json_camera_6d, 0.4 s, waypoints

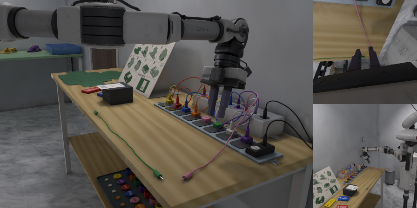R 161 23 736, -21 98 -1, 72 15 -68, 22. Base. Camera 368, 0 -96 -30
{"arm": {"position": [0.161, 0.023, 0.736], "rotation": [0.663, 0.151, 0.733, 0.719, 0.146, -0.680], "gripper": 0.022}, "base": [0.000, 0.000, 0.000]}

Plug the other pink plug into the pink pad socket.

{"arm": {"position": [0.097, 0.132, 0.672], "rotation": [0.440, 0.514, 0.737, 0.779, 0.190, -0.598], "gripper": 0.022}, "base": [0.000, 0.000, 0.000]}
